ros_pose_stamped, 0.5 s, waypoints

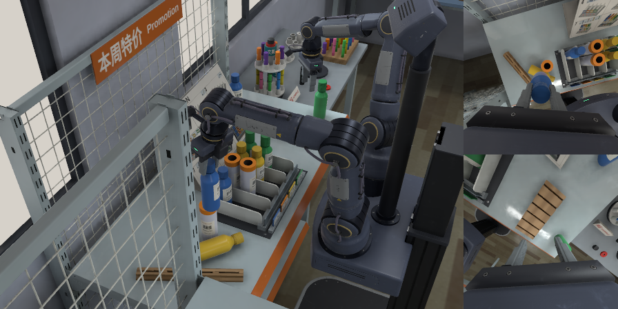R 377 -404 228, 0 1 -100, 67 -75 -1, 58. L 424 303 355, 19 -7 -98, -34 -94 0, 33. Base. Camera -113 1234 1278, 35 -69 -64, -90 -43 -2
right_pose: {position: {x: 0.3775, y: -0.4039, z: 0.2278}, orientation: {x: -0.934, y: -0.357, z: 0.000, w: 0.005}}
right_gripper: {position: 0.0580}
left_pose: {position: {x: 0.4236, y: 0.3027, z: 0.3553}, orientation: {x: 0.980, y: -0.174, z: 0.099, w: 0.016}}
left_gripper: {position: 0.0330}
base: {forward: 0.0000, left: 0.0000, turn_left: 0.000}

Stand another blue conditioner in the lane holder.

right_pose: {position: {x: 0.3585, y: -0.5262, z: 0.2058}, orientation: {x: -0.937, y: -0.348, z: 0.001, w: 0.002}}
left_pose: {position: {x: 0.4214, y: 0.1686, z: 0.3753}, orientation: {x: 0.954, y: -0.284, z: 0.093, w: 0.028}}
left_gripper: {position: 0.0002}
base: {forward: 0.0000, left: 0.0001, turn_left: 0.000}
